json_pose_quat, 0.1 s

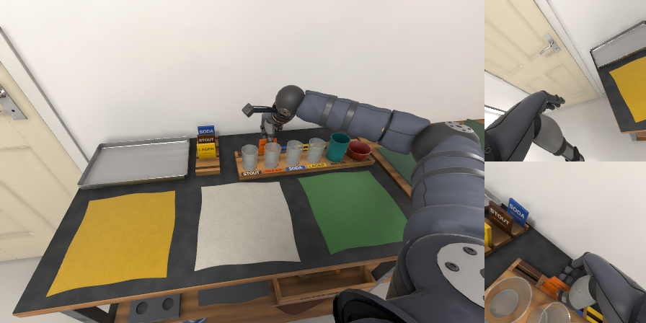R 595 -398 77, 0 -1 -100, 94 -33 0, 16, tips 15 31 124, 23 62 125, 6 62 125, -10 42 63, -22 40 58. L 465 396 226, 0 0 -100, -100 0 0, 96, tips 15 12 123, 21 -106 124, 4 -106 125, -13 -107 122, -28 -104 102. Base. Head -29 43. Camera 123 -40 523, 64 -35 -68, -48 -88 0
{"right": {"position": [0.595, -0.398, 0.077], "rotation": [0.002, 0.815, 0.579, -0.004], "gripper": 0.016, "thumb": [0.015, 0.031, 0.124], "index": [0.023, 0.062, 0.125], "middle": [0.006, 0.062, 0.125], "ring": [-0.010, 0.042, 0.063], "little": [-0.022, 0.040, 0.058]}, "left": {"position": [0.465, 0.396, 0.226], "rotation": [0.000, 0.707, -0.707, 0.000], "gripper": 0.096, "thumb": [0.015, 0.012, 0.123], "index": [0.021, -0.106, 0.124], "middle": [0.004, -0.106, 0.125], "ring": [-0.013, -0.107, 0.122], "little": [-0.028, -0.104, 0.102]}, "base": [0.000, 0.000, 0.000], "head": [-0.501, 0.752]}

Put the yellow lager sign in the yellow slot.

{"right": {"position": [0.595, -0.397, 0.091], "index": [0.024, 0.062, 0.125], "ring": [-0.010, 0.042, 0.064], "little": [-0.021, 0.040, 0.057]}, "head": [-0.500, 0.752]}
